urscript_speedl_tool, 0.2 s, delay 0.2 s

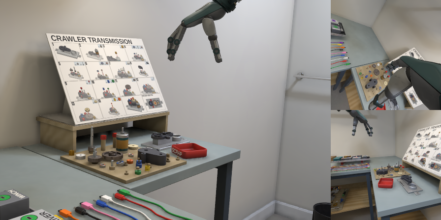R 74 28 975, 0 100 0, -98 0 20, 96, tips 15 -12 123, 21 106 124, 4 106 125. Base. Camera 336, 1 17 99, 100 -5 0

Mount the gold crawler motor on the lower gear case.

speedl(in_tool([0.003, 0.001, 0.000, 0.00, 0.00, 0.00]), a=5)
rq_move(0)
set_thumb([0.000, 0.000, 0.000])
set_index([0.000, 0.000, 0.000])
set_middle([0.000, 0.000, 0.000])
set_base([0.094, -0.002, -0.24])
